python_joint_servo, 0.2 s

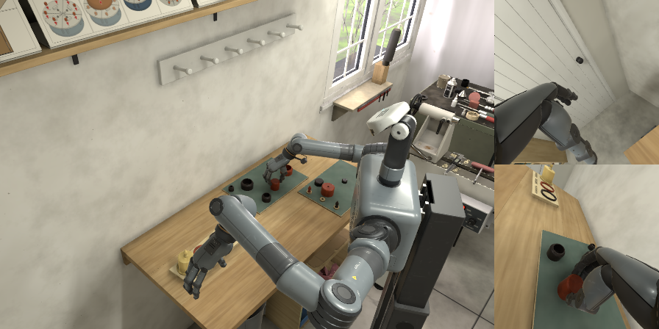R joints -18 56 10 105 74 -58 -31, 451 -477 932, -1 -1 -100, 89 45 -1, 34, tips 16 21 123, 26 72 124, 6 71 125, -14 43 56. L joints 76 96 -59 112 -108 97 -92, 506 340 1230, 0 -1 -100, -56 -83 1, 96, tips 17 13 122, 29 -106 123, 6 -107 125, -18 -107 121. Torso joints 773. Camera 236 1042 2169, 18 -78 -60, -97 -24 2
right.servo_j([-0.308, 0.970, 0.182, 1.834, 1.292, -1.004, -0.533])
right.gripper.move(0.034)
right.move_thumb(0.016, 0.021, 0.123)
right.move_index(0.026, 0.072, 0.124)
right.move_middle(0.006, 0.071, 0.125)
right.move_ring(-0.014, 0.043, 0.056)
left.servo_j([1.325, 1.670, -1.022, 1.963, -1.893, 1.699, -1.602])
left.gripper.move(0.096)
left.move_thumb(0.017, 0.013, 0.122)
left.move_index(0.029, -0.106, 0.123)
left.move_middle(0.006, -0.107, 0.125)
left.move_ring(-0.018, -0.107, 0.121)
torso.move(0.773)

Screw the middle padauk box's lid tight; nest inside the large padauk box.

right.servo_j([-0.367, 0.838, 0.157, 1.947, 0.843, -0.944, 0.025])
right.gripper.move(0.019)
right.move_thumb(0.022, 0.057, 0.110)
right.move_index(0.024, 0.051, 0.119)
right.move_middle(0.006, 0.056, 0.119)
right.move_ring(-0.013, 0.043, 0.057)
left.servo_j([1.326, 1.661, -1.023, 1.960, -1.897, 1.703, -1.600])
